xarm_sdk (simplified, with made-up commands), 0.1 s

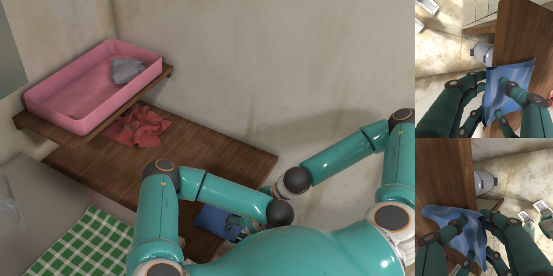R 405 -100 820, 30 35 -89, -66 -60 -46, 21, tips 0 -37 145, 12 0 146, -12 2 146. L 340 -34 821, 40 25 -88, 65 60 46, 20, tips 0 36 146, 12 -2 147, -12 -2 147. Base. Camera -285 261 1848, 70 -22 -68, -29 -96 2
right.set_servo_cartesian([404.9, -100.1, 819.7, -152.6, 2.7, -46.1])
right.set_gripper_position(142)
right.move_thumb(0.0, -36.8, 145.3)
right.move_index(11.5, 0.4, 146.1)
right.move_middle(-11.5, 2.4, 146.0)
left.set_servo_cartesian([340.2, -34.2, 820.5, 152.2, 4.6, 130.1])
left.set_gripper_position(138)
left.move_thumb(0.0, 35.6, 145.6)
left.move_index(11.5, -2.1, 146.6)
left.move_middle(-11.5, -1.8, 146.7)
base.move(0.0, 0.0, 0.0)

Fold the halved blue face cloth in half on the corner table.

right.set_servo_cartesian([404.9, -100.2, 818.8, -152.8, 2.8, -46.2])
right.set_gripper_position(0)
right.move_thumb(0.0, -18.8, 142.3)
right.move_index(11.5, -9.6, 141.1)
right.move_middle(-11.5, -7.7, 141.0)
left.set_servo_cartesian([340.3, -34.1, 819.6, 152.4, 4.5, 130.1])
left.set_gripper_position(0)
left.move_thumb(0.0, 18.6, 142.6)
left.move_index(11.5, 6.9, 141.7)
left.move_middle(-11.5, 7.2, 141.7)
base.move(0.2, 0.0, 0.0)
